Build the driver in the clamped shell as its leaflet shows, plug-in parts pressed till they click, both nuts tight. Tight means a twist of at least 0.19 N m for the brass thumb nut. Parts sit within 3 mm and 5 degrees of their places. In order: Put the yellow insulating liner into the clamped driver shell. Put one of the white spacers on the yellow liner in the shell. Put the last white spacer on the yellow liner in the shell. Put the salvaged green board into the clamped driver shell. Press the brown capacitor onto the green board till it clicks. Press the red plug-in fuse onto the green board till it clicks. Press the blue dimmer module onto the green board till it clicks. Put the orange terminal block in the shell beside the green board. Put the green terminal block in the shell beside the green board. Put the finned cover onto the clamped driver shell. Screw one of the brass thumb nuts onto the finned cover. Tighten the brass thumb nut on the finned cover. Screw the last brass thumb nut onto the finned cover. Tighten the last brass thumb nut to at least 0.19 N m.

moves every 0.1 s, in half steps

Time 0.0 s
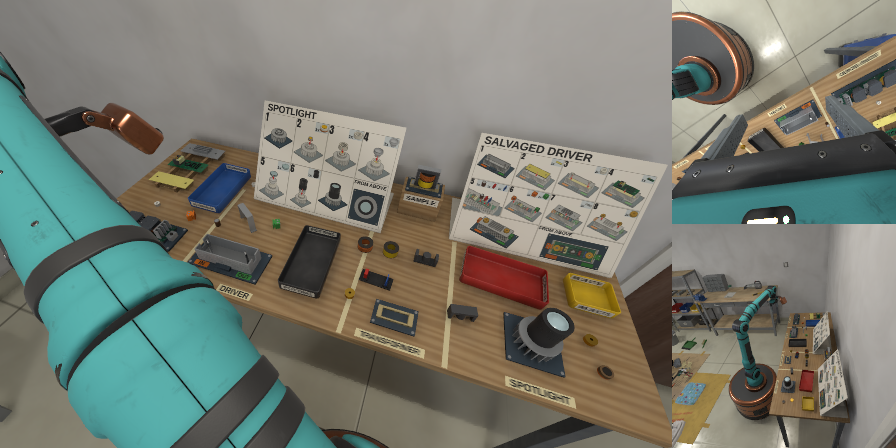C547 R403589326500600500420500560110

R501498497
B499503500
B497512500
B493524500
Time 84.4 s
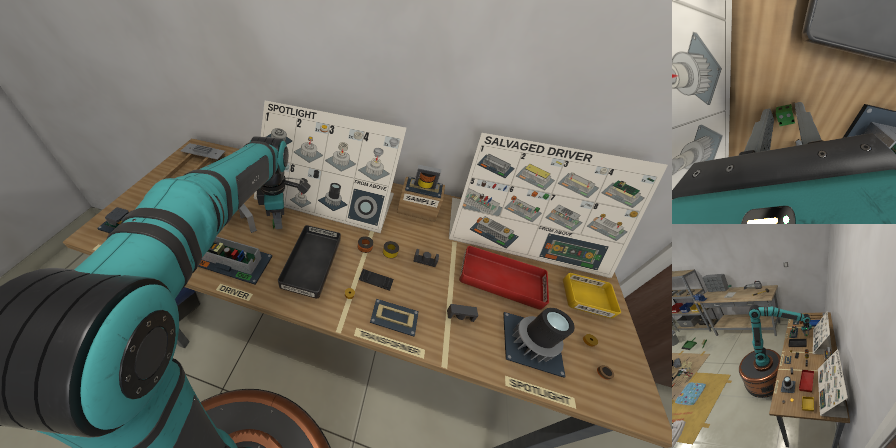C547 R460663403500600500515500401032

hold
hold
hold
R499496498500500500468
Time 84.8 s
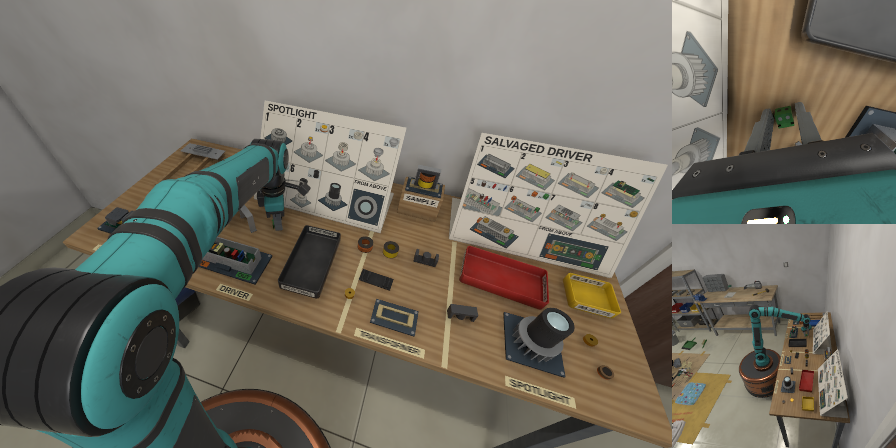C547 R460664403500600500515500401031

hold
hold
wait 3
R500468494
R499438484500504500500
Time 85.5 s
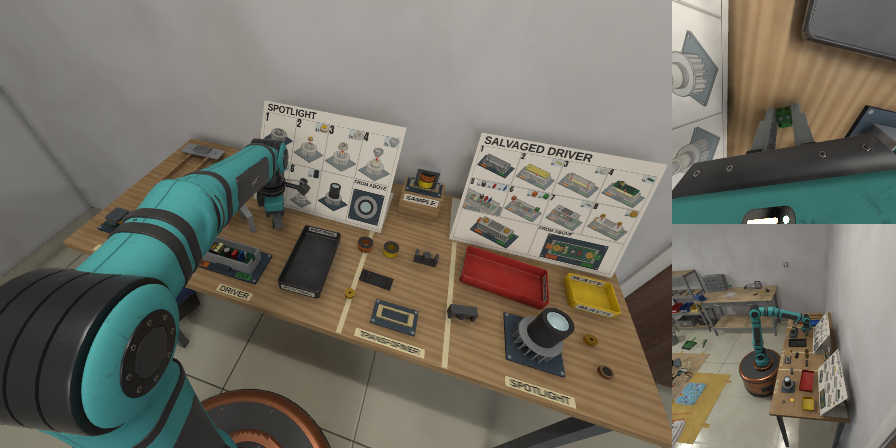C547 R460663403500600500515500401021

R494408462500512500500
R489404434500522500500
R483412404500532500500
R479428380500538500500
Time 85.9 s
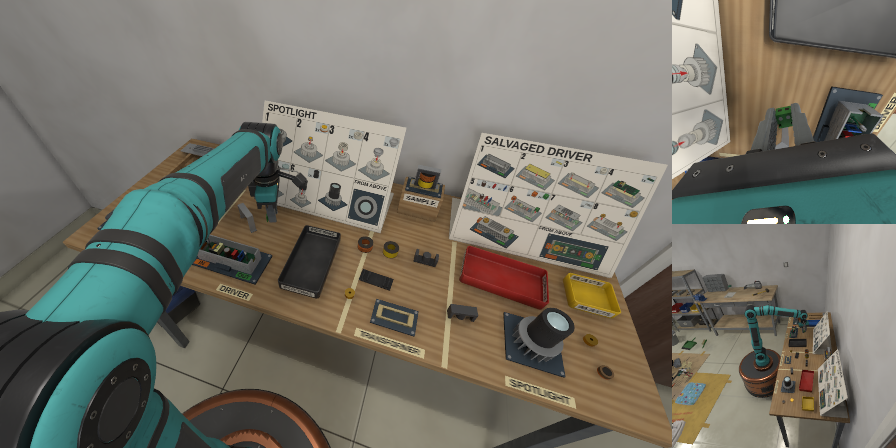C547 R458647393500600500504500400021

R476454369500542500500
R476480369500542500500
R479510387500538500500
R485530410498530501500
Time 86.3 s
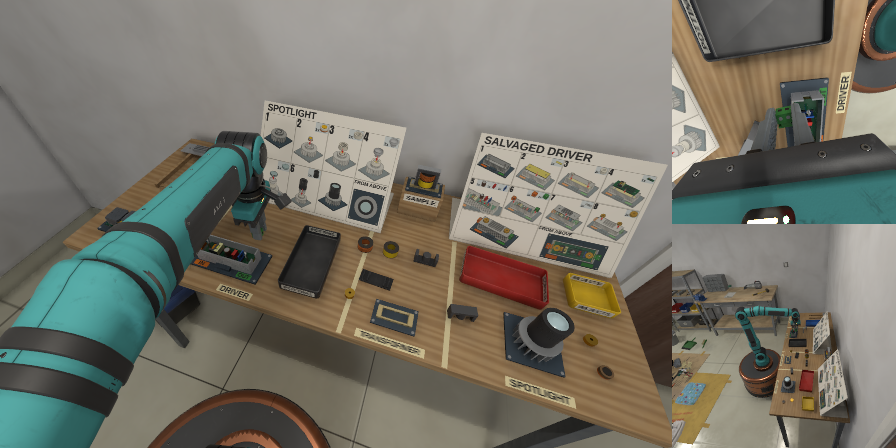C547 R454642371500600501478501402021

R489544442498520501500
R493544466498512501500
R497530484
hold
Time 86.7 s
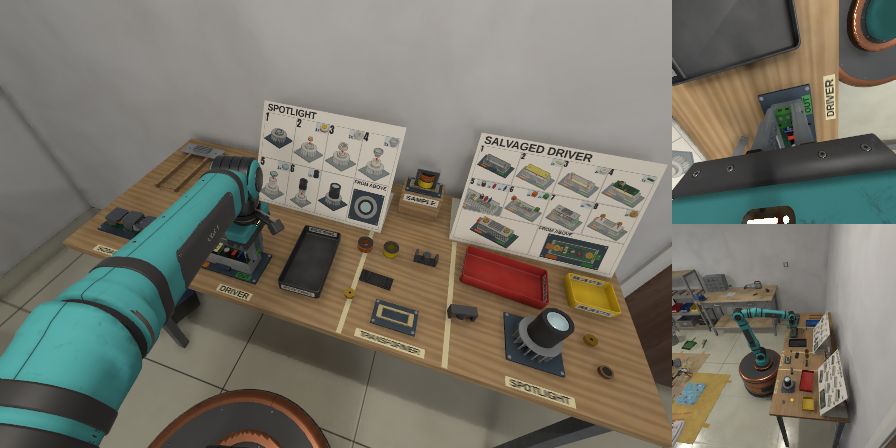C547 R453650363500600500469500405021

hold
R499498498
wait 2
R499500498
R499502498
R499506498
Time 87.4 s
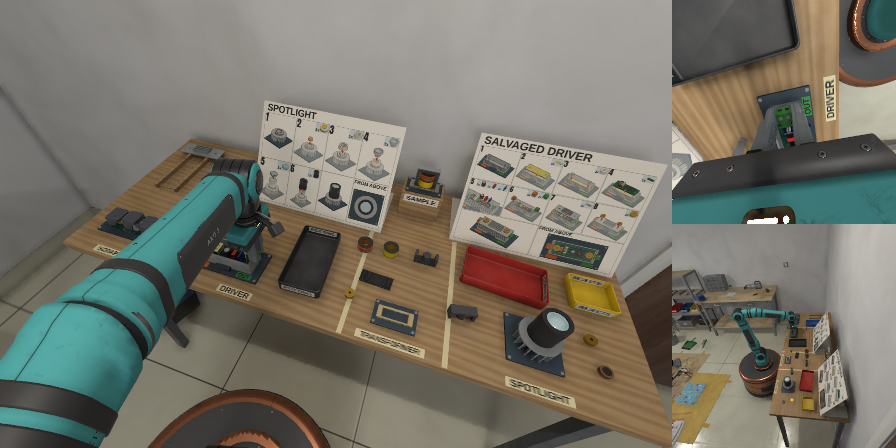C547 R453651363500600500469500405021

R499510498
R499512498
R499512498
R499512498
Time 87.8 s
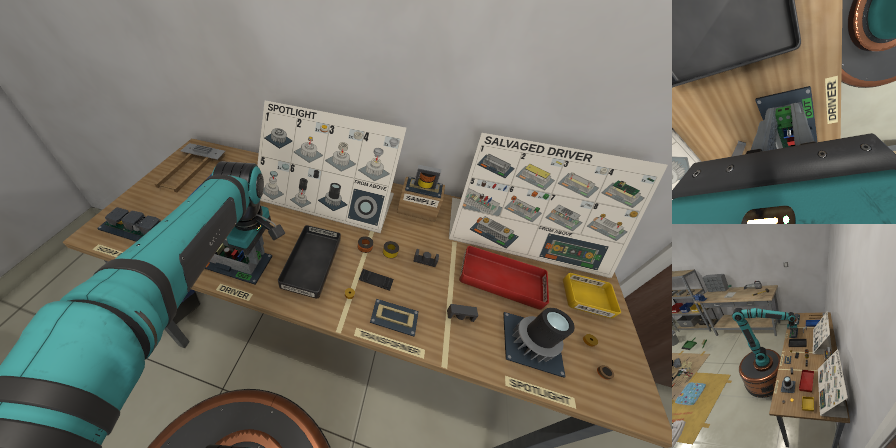C547 R453653363500600500469500405021

R499512498
R499512498
R501512497
R501510497
